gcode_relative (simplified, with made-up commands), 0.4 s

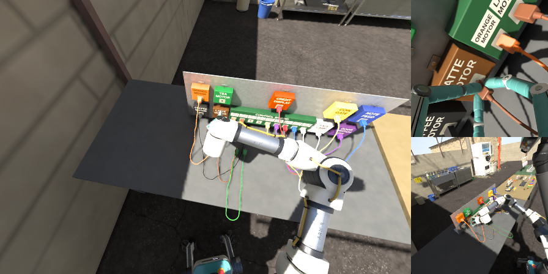R 840 -168 85, 75 -27 -60, -56 22 -80, 8, tips 0 -3 197, 13 7 199, -12 6 199. Base. Camera 407 -16 745, 45 -8 -89, -18 -98 0

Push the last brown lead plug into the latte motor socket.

G91 G1 X4.4 Y-2.3 Z-0.2 A0.0 B0.0 C0.0 S8.5
M100 (index) -0.4 -1.1 -0.8
M100 (middle) 1.1 0.4 0.0
